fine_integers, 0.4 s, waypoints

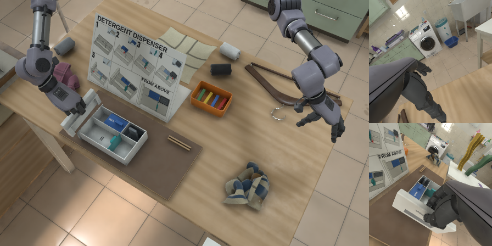R 274 -577 155, -8 5 -100, 70 71 -2, 11, tips 15 31 124, 21 57 125, 5 57 125, -12 42 56, -28 40 51. L 590 189 224, 4 -4 -100, -62 -79 1, 96, tips 15 12 123, 26 -105 124, 5 -106 125, -16 -106 122, -40 -102 103. Base. Camera 1004 -354 1179, -49 12 -86, 23 97 0
27362,-57650,15549,-11579,-28206,-243,1056,1461,3142,12388,2130,5682,12522,500,5713,12460,-1173,4237,5587,-2768,3984,5086,58956,18885,22379,29444,-10153,855,9600,1502,1196,12309,2592,-10541,12444,500,-10617,12530,-1612,-10640,12165,-3972,-10203,10318,0,0,0

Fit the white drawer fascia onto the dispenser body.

27590,-57463,14825,-11417,-28216,-619,0,1765,5373,11578,2032,4515,12049,500,4790,12016,-1160,4241,5578,-2747,3992,5078,58960,18883,22377,29444,-10149,859,9600,1500,1194,12310,2592,-10540,12445,500,-10616,12531,-1612,-10640,12165,-3972,-10202,10319,-3,3,2
